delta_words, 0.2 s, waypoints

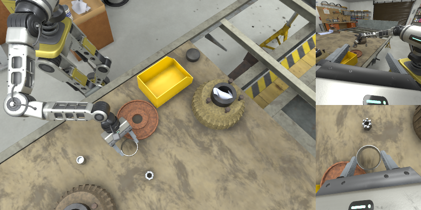R -114 904 229, 42 81 -42, -72 2 -69, 70. L -74 605 887, -36 7 -93, -91 18 36, 110. Camera 969, 1 91 42, 100 -1 0

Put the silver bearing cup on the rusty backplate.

R right 3 up 2 away 20 ccw 1 close 10 L right 0
